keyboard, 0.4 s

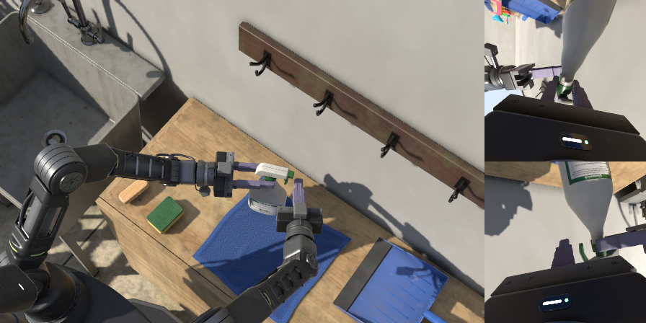R 162 1558 644, 5 34 94, -100 0 5, 0. L 88 1547 660, 100 1 -5, 5 0 100, 32. Camera 2614, 1 91 41, 100 -1 0

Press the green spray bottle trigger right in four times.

R> a1 r1 L> x32
